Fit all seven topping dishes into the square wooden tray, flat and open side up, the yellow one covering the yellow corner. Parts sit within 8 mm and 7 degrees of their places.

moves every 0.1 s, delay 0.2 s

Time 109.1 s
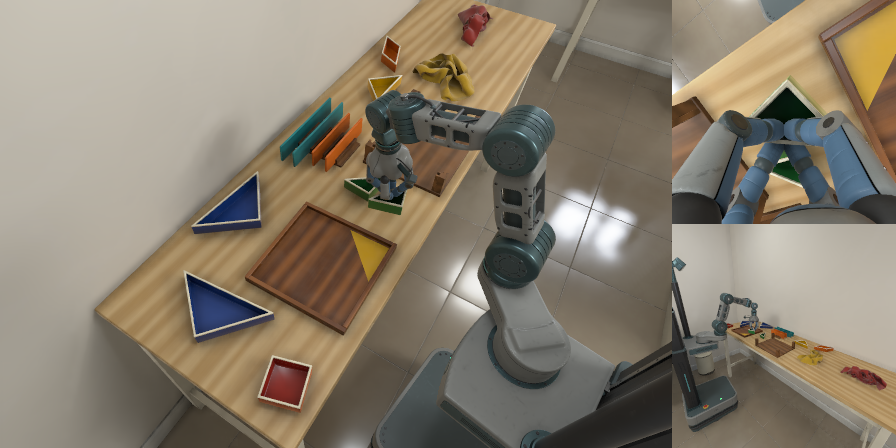C553 R541712435515599501407514534006t500488656i512500656m500513656r487500656e583626390

R489499482500530500500e500499499
R489499483500530501500e498498497
R489500483499530501500
R490500483499530500500
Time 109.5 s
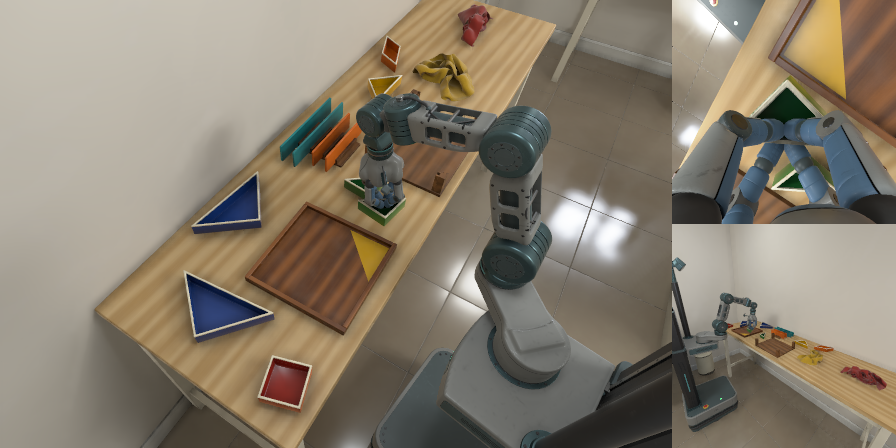C553 R536711427514599494430514570006t500488656i512500656m500513656r487500656e581626389

R490500483499530500500
R489499483500530500500
R490499483500530500500
R490499483500530501500
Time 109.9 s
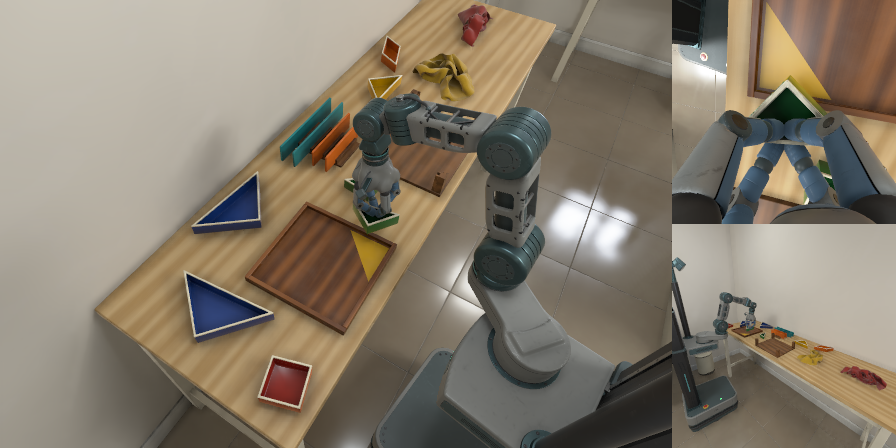C553 R531711419510599488467514593006t500488656i512500656m500513656r487500656e580625386

R490500483500530501500
R490500483499530500500
R490500482499530500500
R489499482500530500500
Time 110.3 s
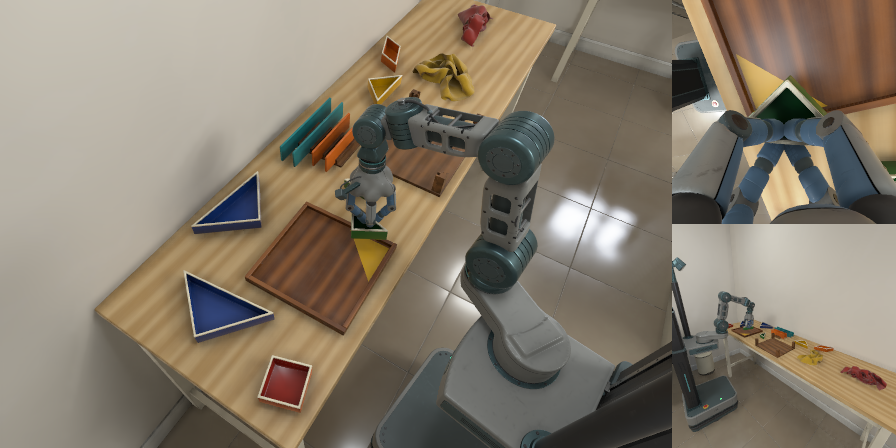C553 R526711412504599486509514599006t500488656i512500656m500513656r487500656e580624382

R489499481500530500500
R489500481500530500500e503498488
R489500481499530500500
R489500480499530500500
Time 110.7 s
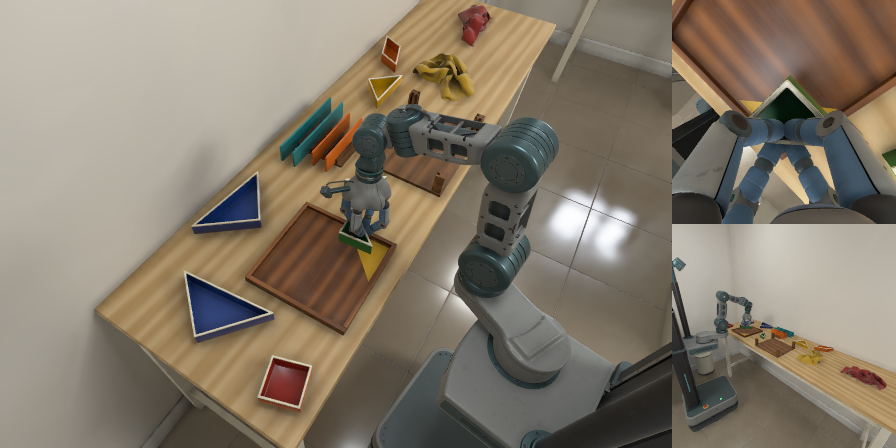C553 R522711404497599485550514585006t500488656i512500656m500513656r487500656e579623376

R487501478500530500500
R486502478500528500500
R488502480500524500500
R490503483500520500500
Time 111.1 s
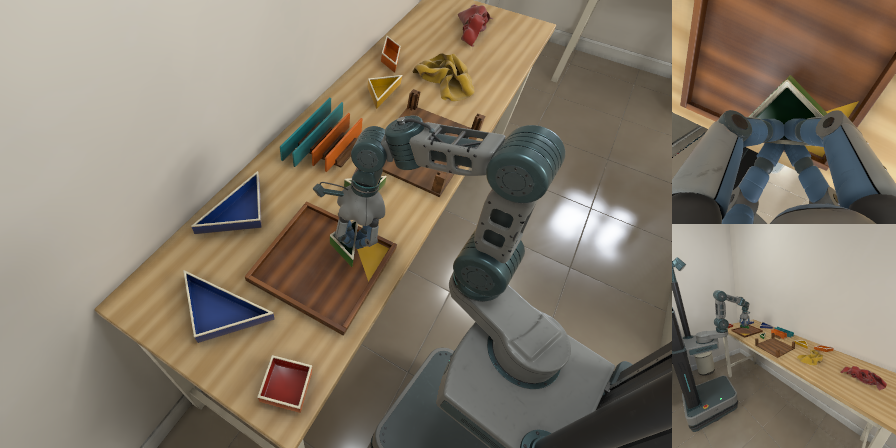C553 R516712395491599487582515555006t500488656i512500656m500513656r487500656e580622370

R493505487500514500500
R496505492500508500500
R498503497500504500500
hold
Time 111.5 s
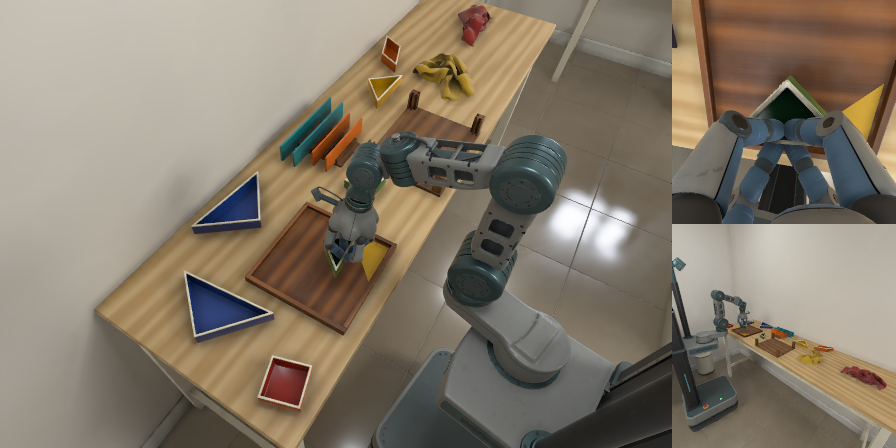C553 R512713388488599490595514529006t500488656i512500656m500513656r487500656e579622365

R500500500
hold
Rt500519488m500470479r530500478
R500504500
R499509501500500499500
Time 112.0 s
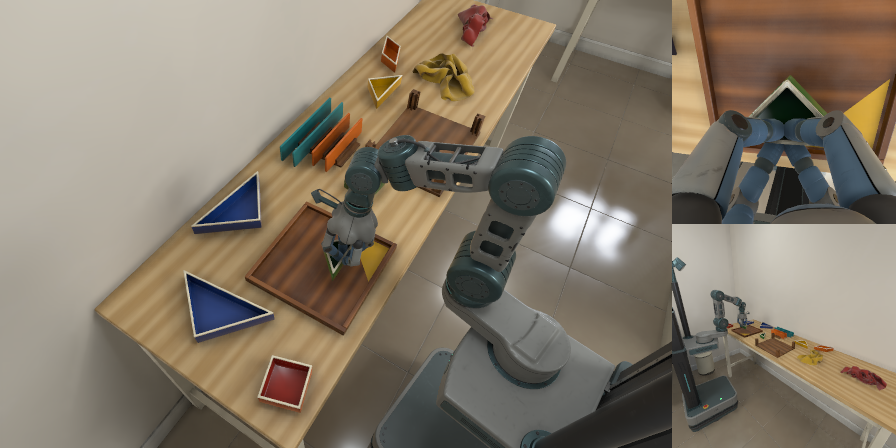C553 R511714387488599491596514525006t500488656i512500656m500513656r487500656e579622365

R499514501
R500516500
R501516499
R500514500
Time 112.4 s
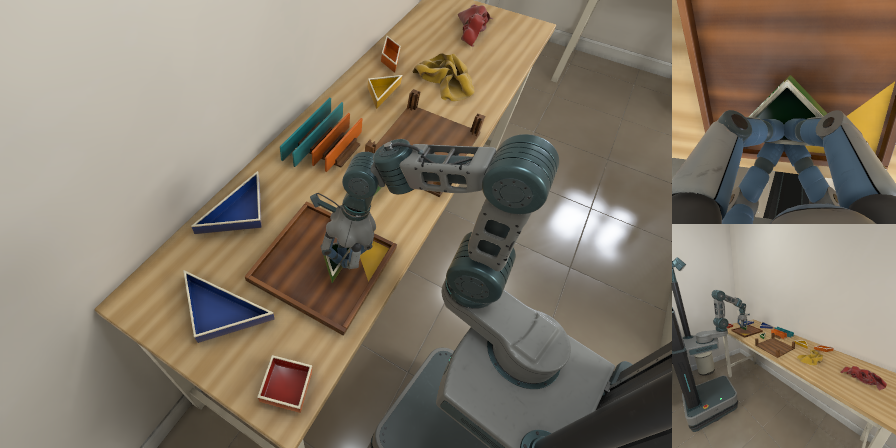C553 R511719387489599490596513525006t500488656i512500656m500513656r487500656e577622366

R500513500
R500511500
R500508500
R500506500
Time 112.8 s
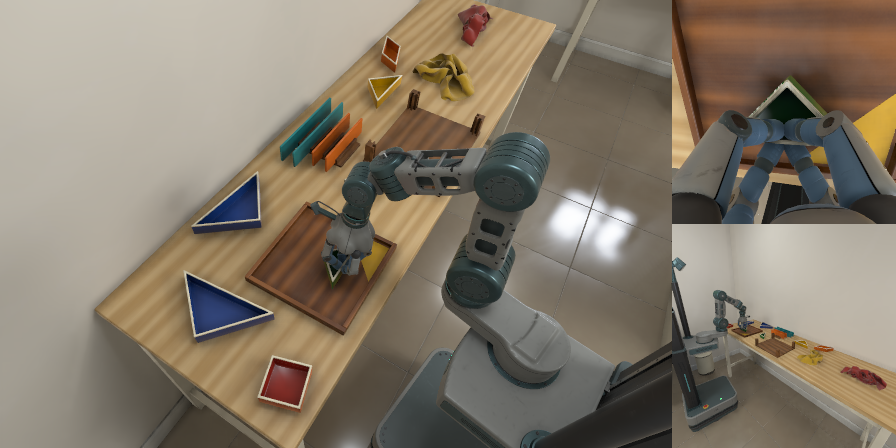C553 R511725387489599490596513525006t500488656i512500656m500513656r487500656e574622367

R500504500
hold
hold
R500500500
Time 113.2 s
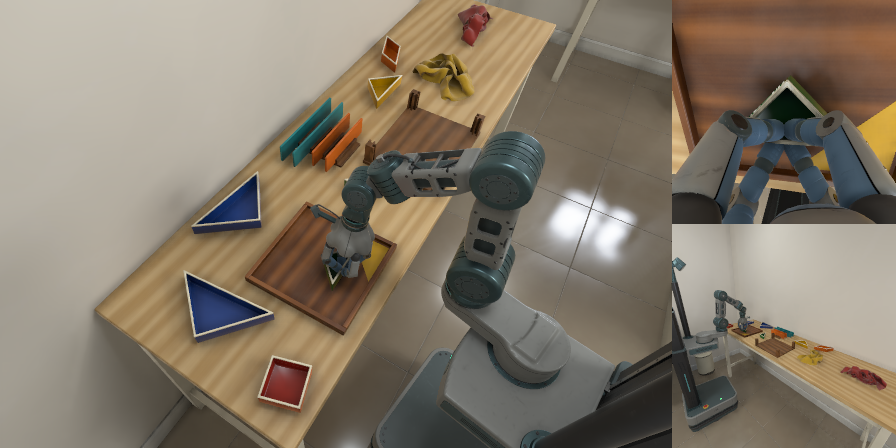C553 R511727387489599490596514525006t500488656i512500656m500513656r487500656e572622368

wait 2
Rt500514492i476501485m500477485r523501485
Rt500505498i492500496m500492496r508500496
Rt500499500i501500500m500501500r499500500
Rt500497500i503500500m500503500r497500500
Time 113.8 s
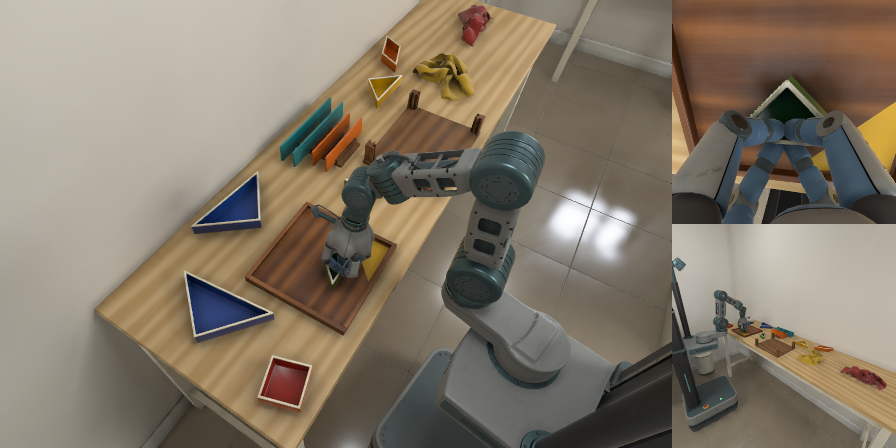C553 R511727387488599491596514525006t500488656i512500656m500513656r487500656e572622368

Rt500495500i505500500m500505500r496500500
Rt500494500i507500500m500506500r494500500
Rt500493500i507500500m500506500r493500500
Rt500496501i504500501m500503501r496500501
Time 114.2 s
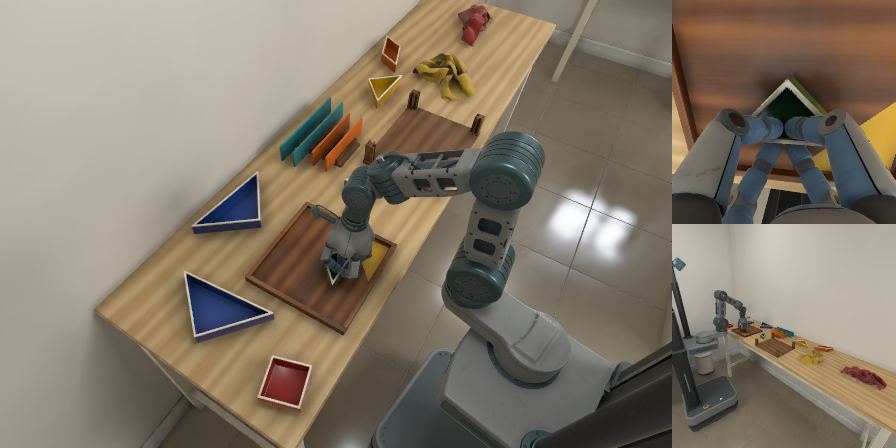C553 R511727387488599491596514525013t500484657i516500657m500516657r484500657e572622368

R500499500t500499501r499500501
R500494500
R500487500
R497476502501500501500
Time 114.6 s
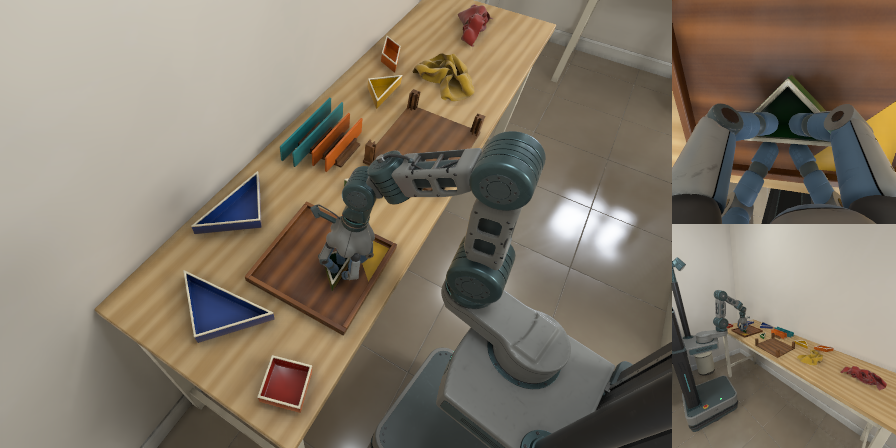C553 R511727387488599491596514525024t500478657i521500657m500521657r478500657e572622368

R492468506503499502500
R482471516508496505500
R472480525511493507500
R465489531513491507500e487502508
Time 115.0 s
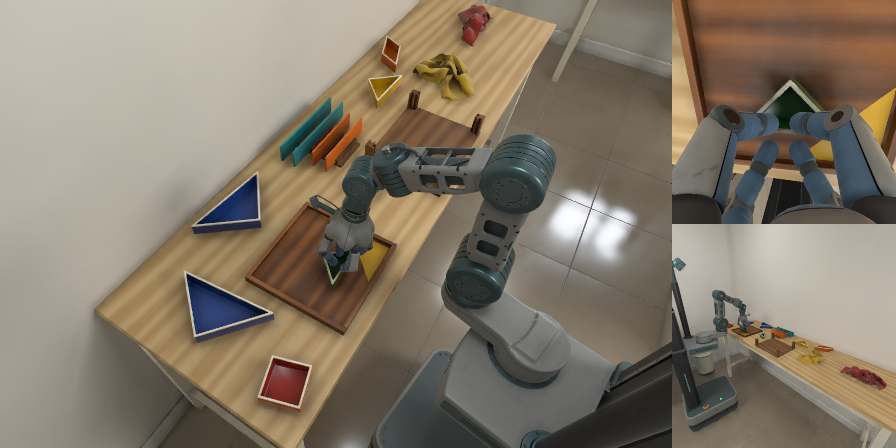C553 R510718389487599493595515526023t500479658i522500658m500521658r479500658e576622365

R462494533513490507500
R462497535512489505500
R461499535512488504500
R459501536511487502500
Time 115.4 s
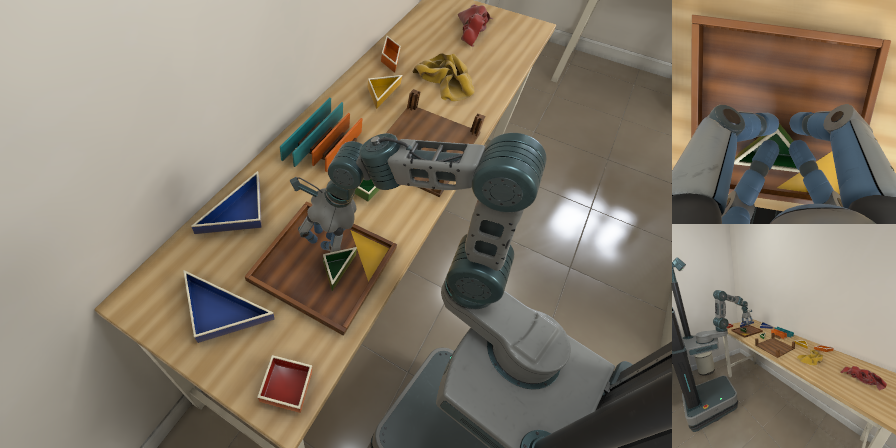C553 R496712401477597507590518540023t500479658i522500658m500521658r479500658e572623368

R460501536510487501500
R460501536510487499500
R460501536510487498500
R459503535510488498500
